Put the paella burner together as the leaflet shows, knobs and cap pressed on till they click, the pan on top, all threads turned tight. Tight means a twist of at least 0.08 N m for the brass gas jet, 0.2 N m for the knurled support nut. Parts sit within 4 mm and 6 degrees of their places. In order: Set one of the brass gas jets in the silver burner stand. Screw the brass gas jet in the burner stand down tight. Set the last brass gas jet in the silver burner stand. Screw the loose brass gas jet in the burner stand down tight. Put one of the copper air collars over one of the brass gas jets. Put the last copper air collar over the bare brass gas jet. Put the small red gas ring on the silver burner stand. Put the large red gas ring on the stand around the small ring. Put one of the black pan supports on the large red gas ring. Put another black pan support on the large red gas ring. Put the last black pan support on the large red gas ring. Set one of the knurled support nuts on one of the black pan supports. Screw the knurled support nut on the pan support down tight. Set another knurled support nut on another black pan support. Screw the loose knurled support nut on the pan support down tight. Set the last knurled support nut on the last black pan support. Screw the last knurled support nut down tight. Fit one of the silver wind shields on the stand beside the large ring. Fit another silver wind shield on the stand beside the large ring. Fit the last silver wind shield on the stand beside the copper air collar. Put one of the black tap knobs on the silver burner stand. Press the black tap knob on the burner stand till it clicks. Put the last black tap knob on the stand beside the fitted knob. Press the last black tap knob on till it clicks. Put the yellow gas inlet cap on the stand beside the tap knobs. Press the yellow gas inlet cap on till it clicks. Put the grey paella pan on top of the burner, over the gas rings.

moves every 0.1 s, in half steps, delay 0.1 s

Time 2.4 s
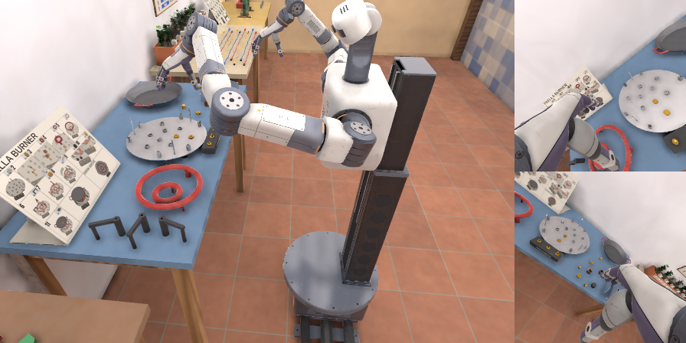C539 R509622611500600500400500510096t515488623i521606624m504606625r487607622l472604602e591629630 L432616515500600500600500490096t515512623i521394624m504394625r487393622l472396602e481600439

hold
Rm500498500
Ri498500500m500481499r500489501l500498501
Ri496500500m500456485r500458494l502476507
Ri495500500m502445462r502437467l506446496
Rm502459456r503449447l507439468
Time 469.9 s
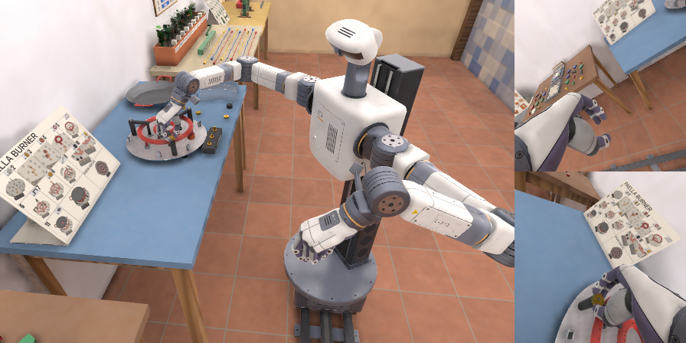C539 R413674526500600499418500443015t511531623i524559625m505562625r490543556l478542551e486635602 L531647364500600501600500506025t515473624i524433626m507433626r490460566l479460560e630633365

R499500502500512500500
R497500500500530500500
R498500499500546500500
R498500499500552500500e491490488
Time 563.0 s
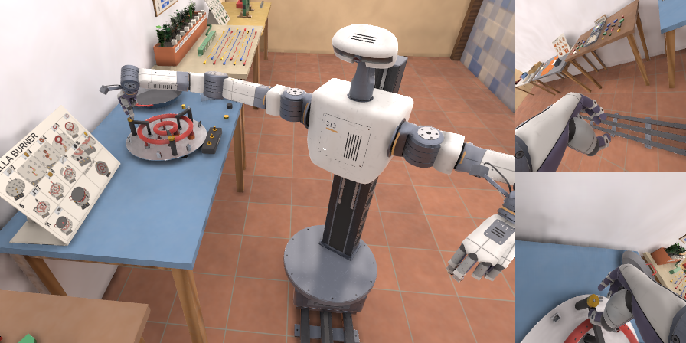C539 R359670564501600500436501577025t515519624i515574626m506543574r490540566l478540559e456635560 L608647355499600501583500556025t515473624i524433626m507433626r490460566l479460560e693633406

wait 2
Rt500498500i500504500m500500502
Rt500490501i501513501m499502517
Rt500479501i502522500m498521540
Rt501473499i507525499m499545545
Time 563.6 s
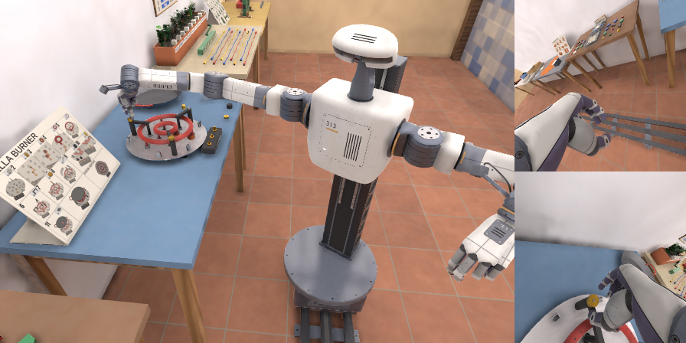C539 R359670564501600500436501577042t514509625i516587627m505546594r490540566l479539560e456635560 L608647355499600501583500556025t515473624i524433626m507433626r490460566l479460560e693633406

Rt501479497i506518497m499554531
Ri506510498m502544511
hold
Rt500498500
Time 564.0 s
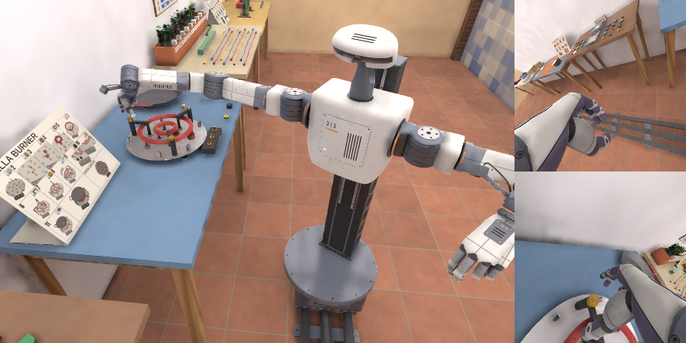C539 R359670564501600500436501577096t515489623i523606624m506603625r490540566l479539560e456635560 L608647355499600501583500556025t515473624i524433626m507433626r490460566l479460560e693633406

Rm500503500
Rm500501500
Rt500507501i500496501m500496500
R500500500500494500500t500512501i500488501m500488500
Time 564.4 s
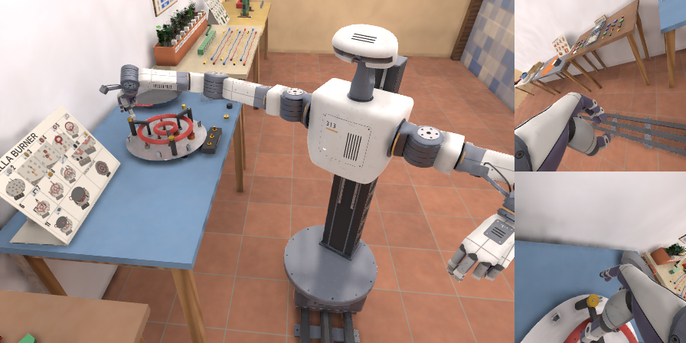C539 R359670564501600500436501577096t515488623i524606624m506606625r490540566l479539560e456635560 L608647355499600501583500556025t515473624i524433626m507433626r490460566l479460560e693633406

R500500500500486500500t500514501i500487501m500488500
R500502500500482500500t500513500i500488500m500488500
R500502500500480500500t500513500i500489500m500488500
R500502500500480500500t500513500i500489500m500488500
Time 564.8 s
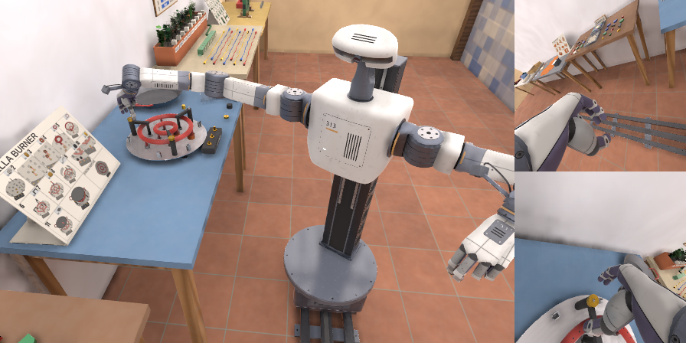C539 R359670564501600500429501571071t515505624i524590626m506591625r490540566l479539560e458635563 L608647355499600501583500556025t515473624i524433626m507433626r490460566l479460560e693633406

R500502500499480502500t500514500i500489500m500488500
R500502500499480502500t500512500i500488500m500488500
R500502503500480500500t500501500i500496500m500495500
R500502500500480500500t500503500i500497500m500498500r500500499l500500499
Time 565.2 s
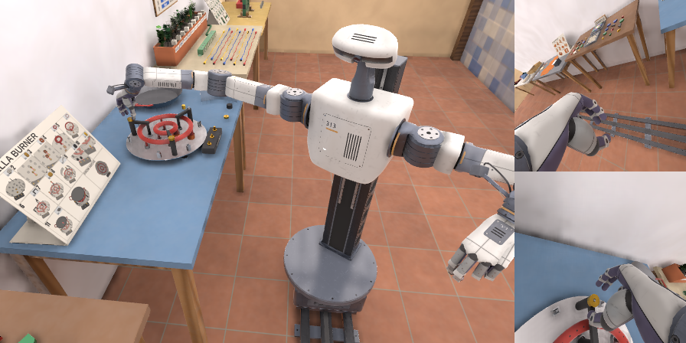C539 R359670564500600500419500559040t515520624i524575626m506575625r490540566l479539560e460635566 L608647355499600501583500556025t515473624i524433626m507433626r490460566l479460560e693633406

R500502500500480500500i500495500m500495500r499500500
R500504500500480500500m500495500
R500504500500480500500i500498500m500499500
R500504500500480500500t500508499i500497499m500497499r500501499l500500499
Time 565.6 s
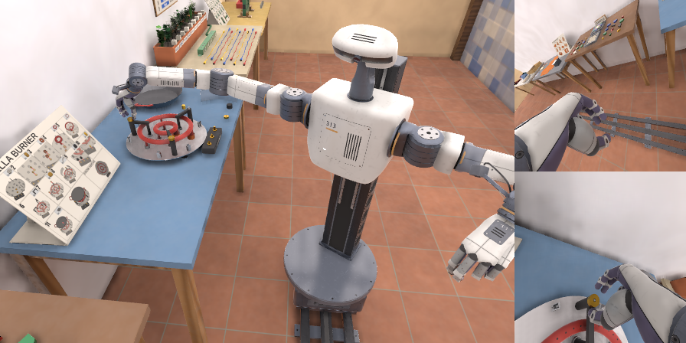C539 R359671564501600500412500547035t515521624i524571626m506571625r490540566l479539559e462635569 L608647355499600501583500556025t515473624i524433626m507433626r490460566l479460560e693633406

R500502500499480502500t500501500i500499500m500499500r500501500l500500501
R500502500499480502500t500505499i500496499m500496499r500500499l500500499
R500504500500480500500t500498500i500501500m500500501r500500501l500500501
R500504500500480500500i500501500
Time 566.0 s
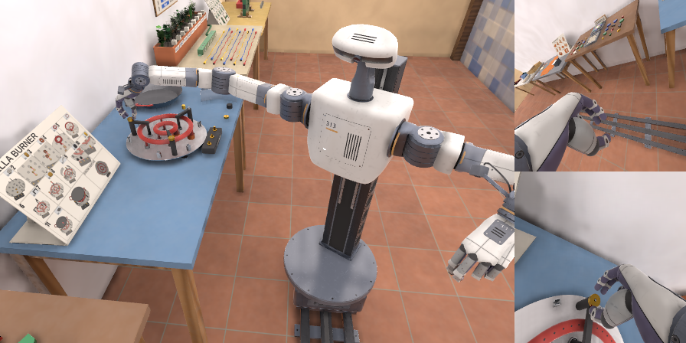C539 R359672564500600500406500533028t515526624i524568625m506569625r490540565l478539559e463635571 L608647355499600501583500556025t515473624i524433626m507433626r490460566l479460560e693633406

R500504500500480500500
R500504500500480500500
R500504500500480500500
R500504500500480500500
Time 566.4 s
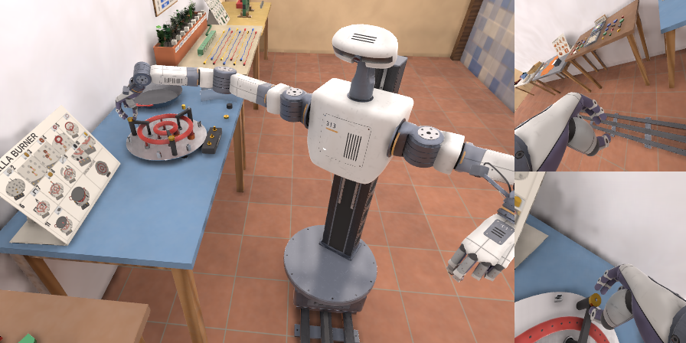C539 R359673564500600500402500520031t515524624i524570625m506570626r490540566l478539560e464635572 L608647355499600501583500556025t515473624i524433626m507433626r490460566l479460560e693633406

R500504500500480500500
R500504500499480502500
R500504500499480502500e500506503
R500504503500486500500
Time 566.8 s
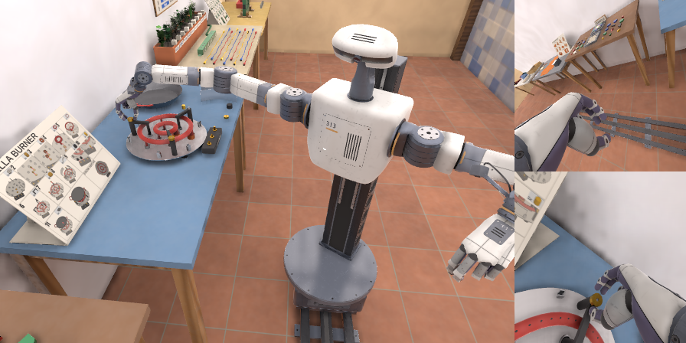C539 R359673564500600500400500505031t515524624i524570625m506570626r490540566l478539560e465635573 L608647355499600501583500556025t515473624i524433626m507433626r490460566l479460560e693633406

R500506500
hold
hold
hold
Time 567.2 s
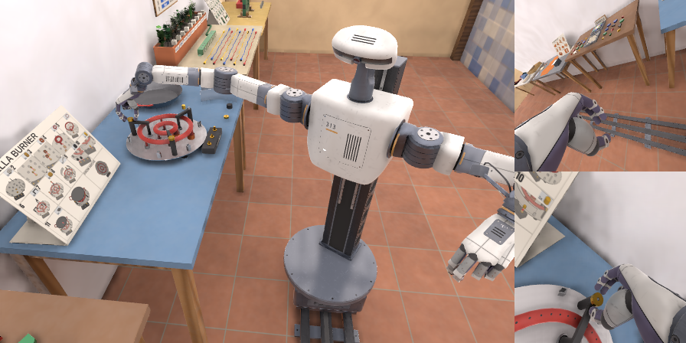C539 R359674564500600500400500503032t515524624i524570625m506570626r490540566l478539560e465636573 L608647355499600501583500556025t515473624i524433626m507433626r490460566l479460560e692634405

Rt500504500i500496500m500494499
hold
Ri500496500m500494499
Rt500503500i500496500m500495500
Rt500503500i500496500
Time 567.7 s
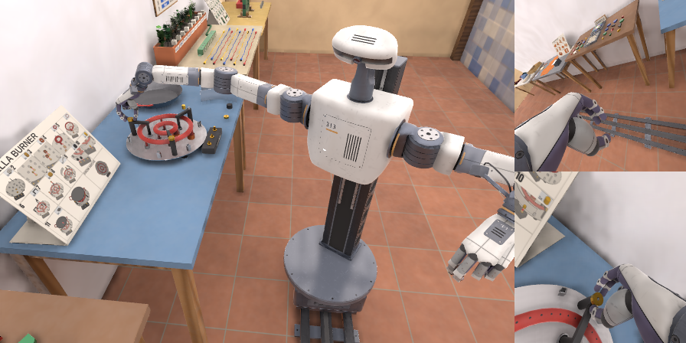C539 R359674564500600500400500503022t515527624i524565625m506564625r490540566l478539560e465636573 L608647355499600501583500556025t515473624i524433626m507433626r490460566l479460560e692634405

Ri500496500m500501500
Rt500498500
Rt500510498i499495499m500494498r500500499l501500499
Rt502523492i498489496m500487495r500500497l501500497
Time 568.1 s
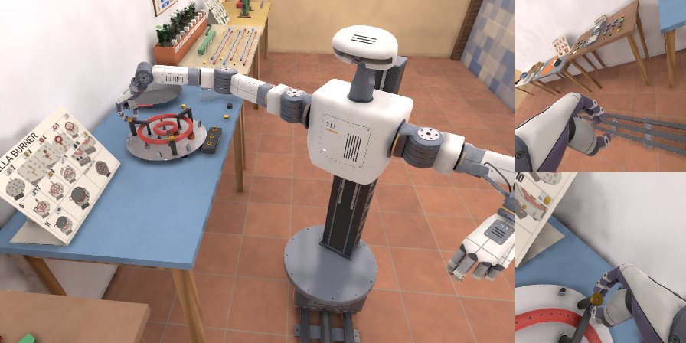C539 R359674564500600500400500503020t515528624i524563626m506563625r490540566l478539560e465636573 L608647355499600501583500556025t515473624i524433626m507433626r490460566l479460560e692634405

Rt502526491i498488496m499487495
Rt503525491i498487496m499488495r500500497l501500497
Rt503525491m499488495r500500497l501501497
Rt504526490i498487495m500487495
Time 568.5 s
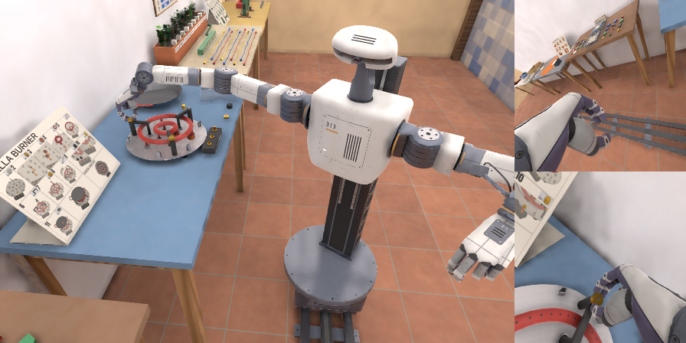C539 R359674564500600500400500503017t515530624i524562625m506561625r490540562l479539556e465636573 L608647355499600501583500556025t515473624i524433626m507433626r490460566l479460560e692634405

Rr500500497l500500498
Rt504527490i498486495r500501497l500500498
R500500500498502499500t504528489i498486495m499486494l500500498
R500500500498524499500t504529489r500501497l500501498
R500500500500552500500t504530488i497485494m499486493
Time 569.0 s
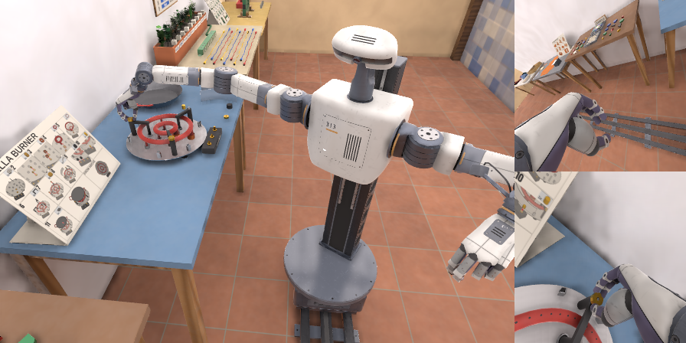C539 R359674564500600499400500508016t514530624i524562625m505561625r490541558l479540553e465636573 L608647355499600501583500556025t515473624i524433626m507433626r490460566l479460560e692634405

R498500499500570500500t505533486i497484494m500484493r500501498l500501499
R498500499500578500500t507534485i497483494m500483492l500501499
R500500500500578500500t509534485i497484494r500501499
R500500500500576500500t511534485i497485494m499482491r499501499
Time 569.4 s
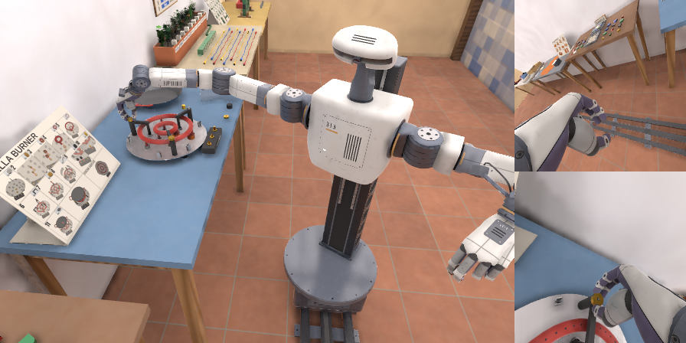C539 R359674563500600499414500550016t510530623i524560625m506562625r490542556l478541551e461636568 L608647355499600501583500556025t515473624i524433626m507433626r490460566l479460560e692634405

R500500500500552500500
R502500501500524500500t514534485
hold
Rm501480490r500501500
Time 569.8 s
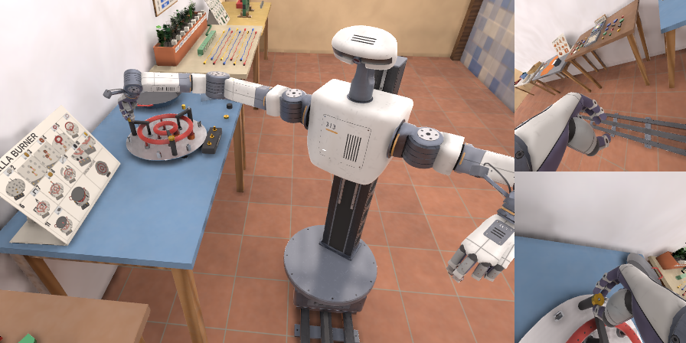C539 R359674563499600499432500573015t515531624i523559625m504563626r489543556l478541551e458636563 L608647355500600501583500556025t515473624i524433626m507433626r490460566l479460560e692634405

R503500502
R503500502501508498500t505533485
R502500501500526500500
R502500501500542500500
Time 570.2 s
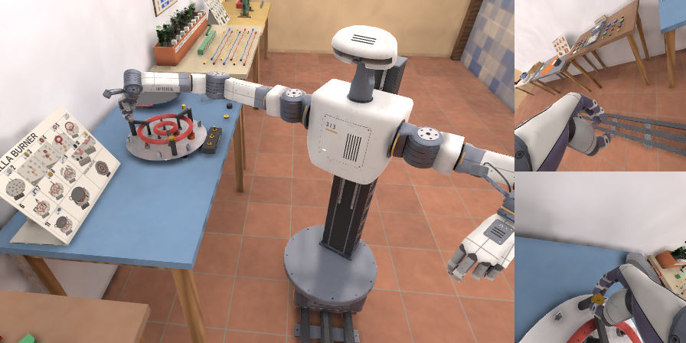C539 R359674563499600500438500578015t516531624i524559625m510563626r490543556l478541551e457637561 L608647355499600501583500556025t515473624i524433626m507433626r490460566l479460560e692634405

R502500501500550500500i497487495m495479489
R502500501500544500500
R503500502498526499500
Rt510532485m504482491
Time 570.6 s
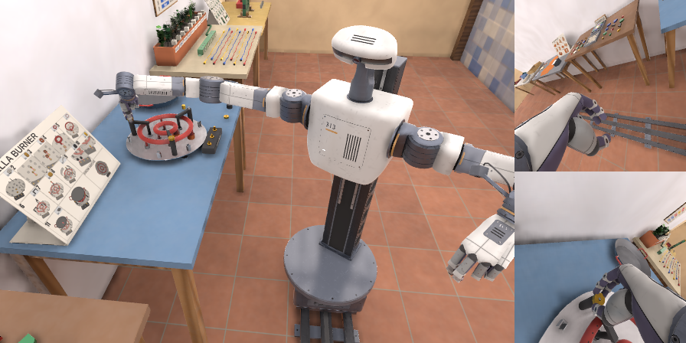C539 R359674563499600500461500592013t512532623i523559625m499561624r490543556l478541551e452637551 L608647355500600501583500556025t515473624i524433626m507433626r490460566l479460560e692634405

hold
hold
R502498504t509528489i498488495m503483492
Rt503512496i499494498m501493497
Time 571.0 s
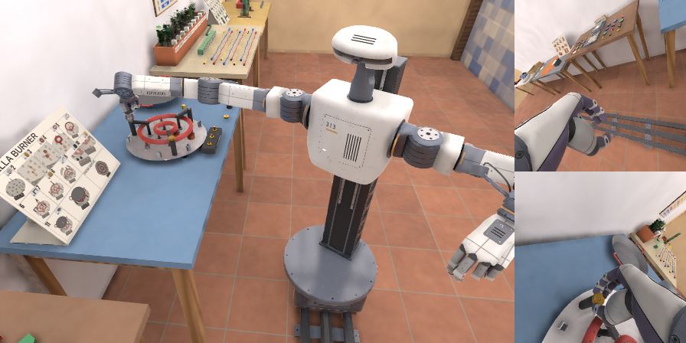C539 R359674563499600499461500592014t513531624i525560625m503561625r490543556l478541551e452637550 L608647355499600501583500556025t515473624i524433626m507433626r490460566l479460560e692634405

Rt499499500i499500500m499500500
R500496503t499498500i499503500m499503500
Rt500496500i499505500m498505500
R502496501t501494500i499508500m501509500r500498503l500500502
Rt503494500i499508500m503506500r500499503l500499503
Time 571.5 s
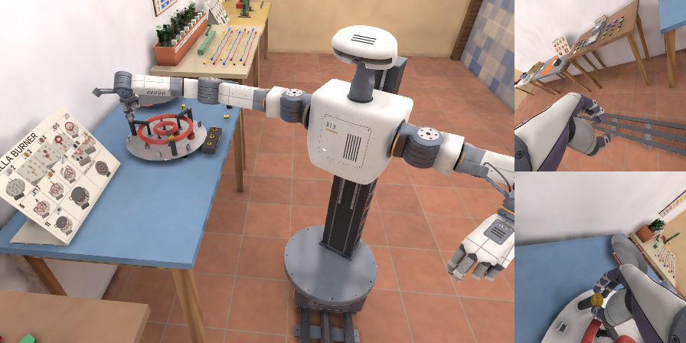C539 R359674564499600499462500592025t512526624i524565625m501567625r490543557l478541551e452636550 L608647355499600501583500556025t515473624i524433626m507433626r490460566l479460560e692634405

Rt502497500i500505500m504503500r500498507l501497504
Ri500501500m503500500l501498505
Rm502500500r500500504l500500503
Rr500500502l500501503
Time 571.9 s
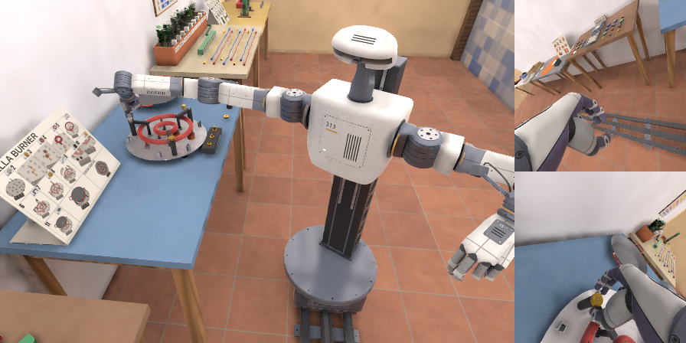C539 R359674564499600499462500592032t514523624i523570625m506570625r490541563l478539557e452636550 L608647355499600501583500556025t515473624i524433626m507433626r490460566l479460560e692634405

Rr500500502l500500502
Rt501501501
R500500500500478500500t501500501i500501500
R500500500500436500500r500499501l501500501
R502500504500404500500
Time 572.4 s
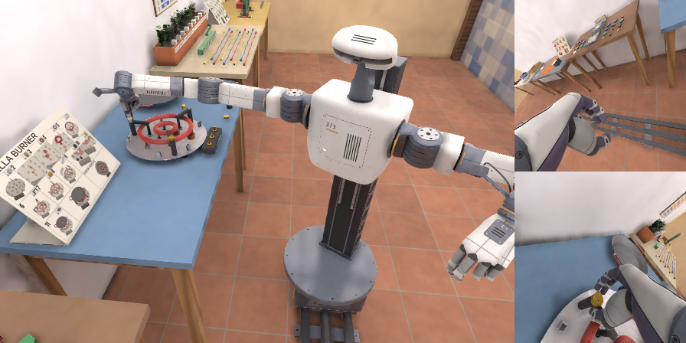C539 R359674563500600499445500584032t515523625i523570625m506570625r490541565l478539559e455637557 L608647355499600501583500556025t515473624i524433626m507433626r490460566l479460560e692634405

R503498502500392500500
R501498498500392500500
R500500497500394500500e530496546
R498500499499412502500
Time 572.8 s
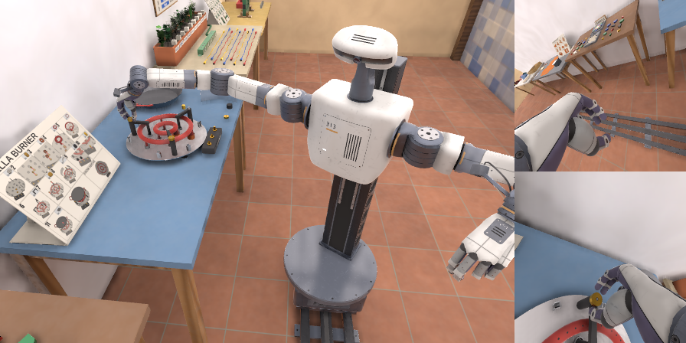C539 R359674563501600500403501524032t515523625i523571625m506570625r490540566l479539560e464635571 L608647355499600501583500556025t515473624i524433626m507433626r490460566l479460560e692634405

R499498502499450502500
hold
R500500500499498502500
hold
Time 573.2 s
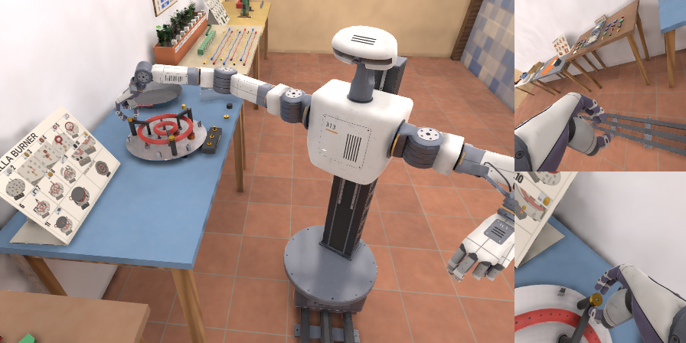C539 R359673564500600500400500503032t515523625i523571625m506570625r490540566l479539560e465635573 L608647355499600501583500556025t515473624i524433626m507433626r490460566l479460560e692634405

R500500500
hold
R500502500
R500504500
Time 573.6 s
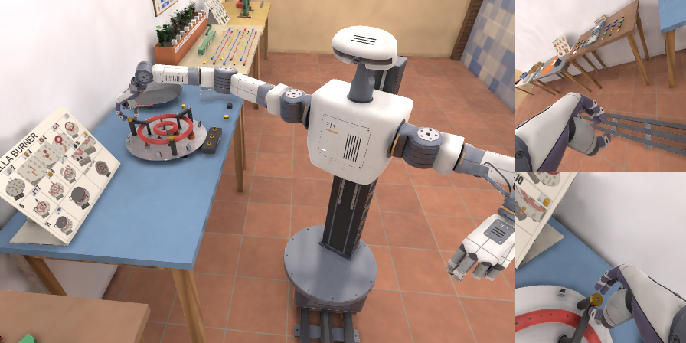C539 R359674564500600500400500503032t515523625i523571625m506570625r490540566l479539560e465635573 L608647355499600501583500556025t515473624i524433626m507433626r490460566l479460560e692634405

R500504500
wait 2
Rt500506500i500496500m500495500
hold
Rt500506500i500496500
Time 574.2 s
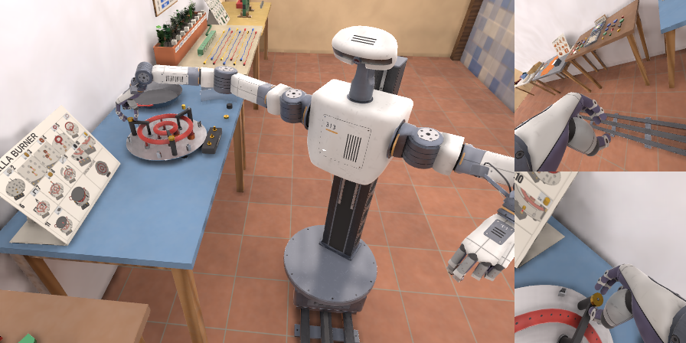C539 R359674564500600500400500503028t515526625i523569625m506567625r490540566l479539560e465635573 L608647355499600501583500556025t515473624i524433626m507433626r490460566l479460560e692634405

Rt500505500i500496500m500495500
Rt500500499i500496500
Ri500496500m500498500
Ri500496500m500501499
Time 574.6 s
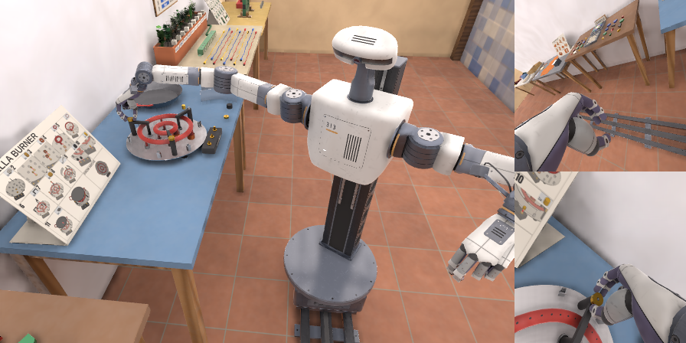C539 R359674564500600500400500503021t515528625i523564625m506564626r490540566l479539560e465635573 L608647355499600501583500556025t515473624i524433626m507433626r490460566l479460560e692634405

Ri500496500m500501500
Rt500499500i500498500
Rt501509499i499497499m500495499r500500499l500500499
Rt501517496i499493497m500491497r500500497l500500497
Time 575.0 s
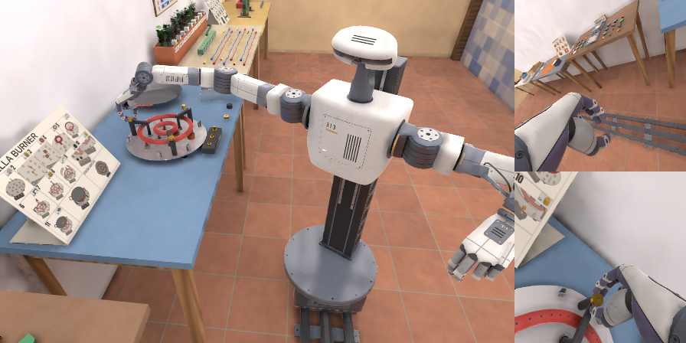C539 R359674563500600500400500503020t515528624i524561626m506564625r490540566l479539559e465635573 L608647355499600501583500556025t515473624i524433626m507433626r490460566l479460560e692634405

Rl501500497
Rt501518494i499491497m499491496r500500497
Rt502521492i498490496m499489495r500500497l501501498
Rt502523492i498489496l500500498
Rm500489495r500500497l500500498
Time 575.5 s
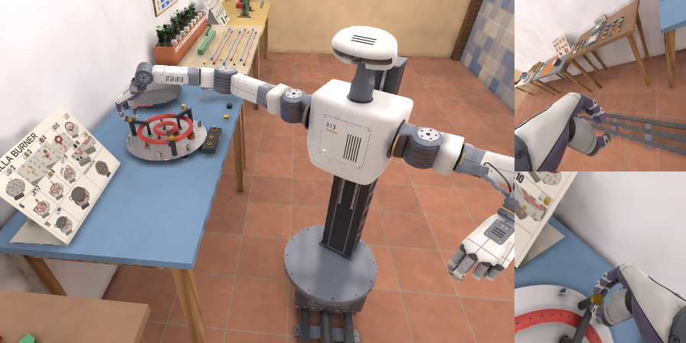C539 R359674563500600500400500503016t516530624i524560625m506562625r490540561l479540555e465635573 L608647355499600501583500556025t515473624i524433626m507433626r490460566l479460560e692634405

Rr500500497l500500498
Rl500501498
hold
R500500500500510500500r500501498l500501498
R500500500500538500500
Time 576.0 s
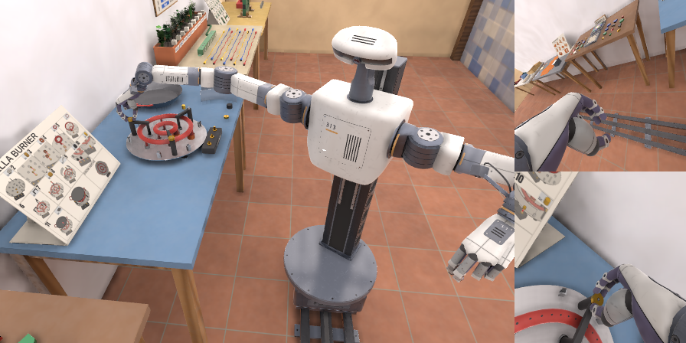C539 R359674563500600500400500503016t516530624i524560625m506562625r490540559l478540553e465635573 L608647355499600501583500556025t515473624i524433626m507433626r490460566l479460560e692634405

R500500500500564500500
R500500500500574500500m499488495r500501499l500501499
R499500502500576500500t506526490i498489496m499486494
R499500502500578500500t509529488i497487495m499484493r500502499
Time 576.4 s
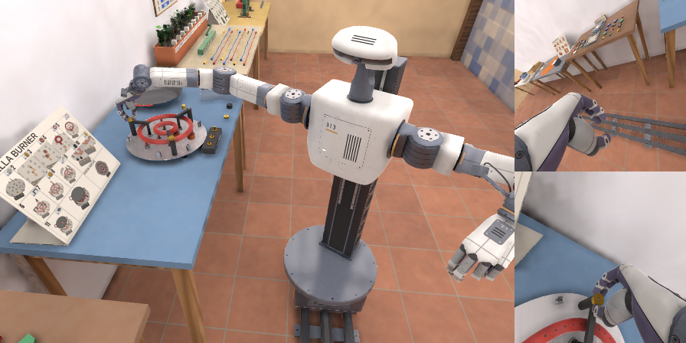C539 R359674563500600499413500550015t509531623i524559624m506563625r490541557l478542551e462636569 L608647355499600501583500556025t515473624i524433626m507433626r490460566l479460560e692634405

R500500503501566498500t512532486i497487495m499482492
R502500504501540498500t515531486m499482491
R502498504t518531486m500481491
Ri496489495
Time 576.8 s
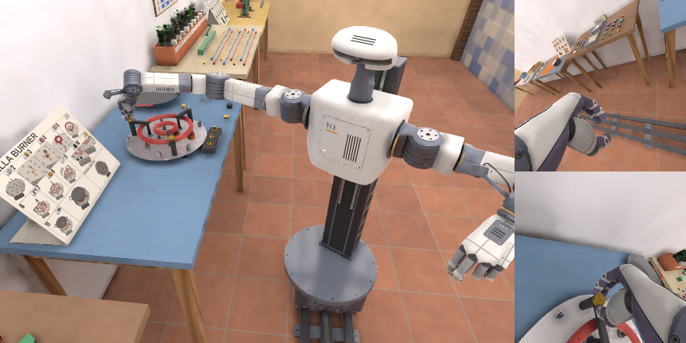C539 R359674563500600500432500573012t505533622i525557624m505564625r490543556l478542551e457637562 L608647355500600501583500556025t515473624i524433626m507433626r490460566l479460560e692634405

Rt520531487
R502498504500502500500
R502498504500516500500t521531485m499480490
R502500504500532500500
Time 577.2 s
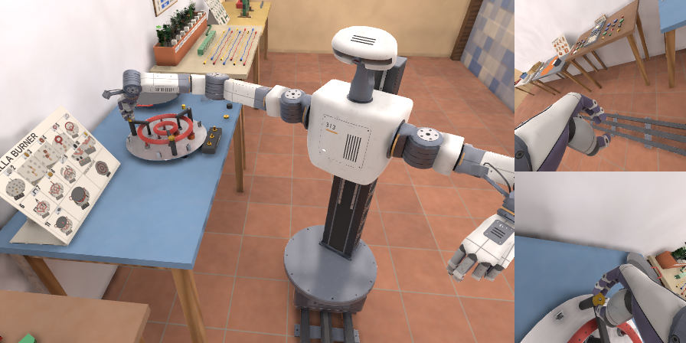C539 R359674563500600500433500574013t506532622i525557624m506564625r490543556l478542551e457637561 L608647355499600501583500556025t515473624i524433626m507433626r490460566l479460560e692634405

R502500504500530500500t521532485i496487494
hold
Rt522532485i496486494
hold
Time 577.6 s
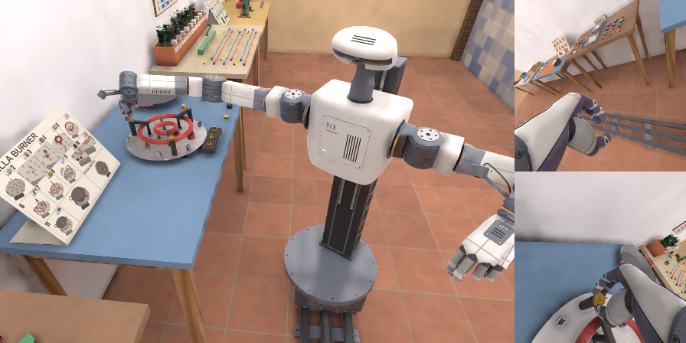C539 R359674563499600500444499583013t507532622i525557624m506564625r490543556l478542551e455638557 L608647355499600501583500556025t515473624i524433626m507433626r490460566l479460560e692634405

hold
R502498504t515520493i497491497m500487495
Rt502504499i499498499m500498499
R502496504t500498500i500502500m500502500
R502496504498502499500t500496500i500504500m500503500
R502496504t502492500i500508500m500507500r500499501l500499501
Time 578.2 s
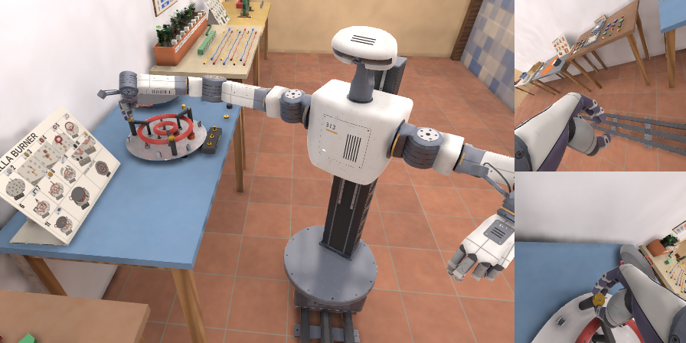C539 R359674564500600500445500584020t507529623i525561625m506566625r490543556l478542551e455638557 L608647355499600501583500556025t515473624i524433626m507433626r490460566l479460560e692634405

R500496500t506490501i500512500m500507500r500497503
R500498497t506493502i499510501r500498506l501498505
Rt505497501l501499503
Rt503500501r500500503l501499506
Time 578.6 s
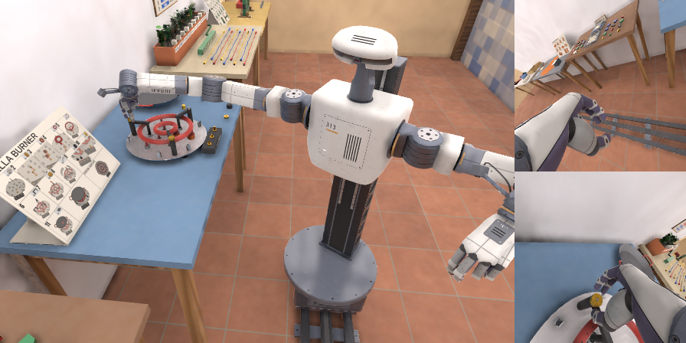C539 R359673563500600500445500584037t512520624i525572625m506573625r490540560l478540554e455638557 L608647355499600501583500556025t515473624i524433626m507433626r490460566l479460560e692634405

Rt502501500i499500500m501500500r500500502
Rr500500502l500499504
Rr500500502l500500502
Rr500500502l500500501
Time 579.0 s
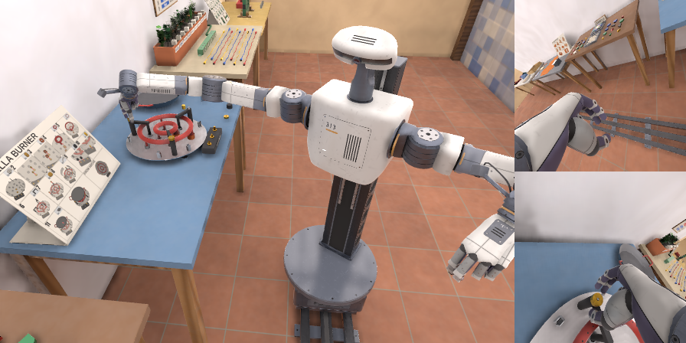C539 R359673563500600500445500584037t514521624i524573625m507573625r490540564l479539559e455638557 L608647355499600501583500556025t515473624i524433626m507433626r490460566l479460560e692634405

R500488500r500500502
R500468500
R500454500
R500452500
